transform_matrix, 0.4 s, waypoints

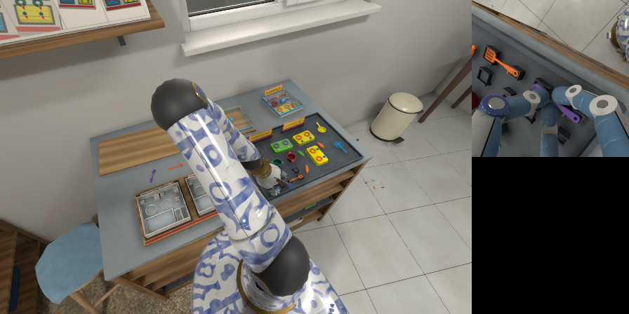R 328 -223 31, -8 -48 -87, 9 87 -48, 6, tips 0 -10 146, 10 5 146, -10 5 146. Base. Camera 7 118 781, 55 -27 -79, -44 -90 0
matrix: -0.993 0.092 -0.076 0.328 0.117 0.870 -0.479 -0.223 0.022 -0.484 -0.875 0.031; gripper: 0.006; thumb: 0.000 -0.010 0.146; index: 0.010 0.005 0.146; middle: -0.010 0.005 0.146
base: 0.000 0.000 0.000

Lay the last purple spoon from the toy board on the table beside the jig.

matrix: -0.993 0.089 -0.079 0.346 0.116 0.866 -0.486 -0.209 0.025 -0.491 -0.871 0.068; gripper: 0.003; index: 0.008 0.004 0.145; middle: -0.007 0.005 0.145
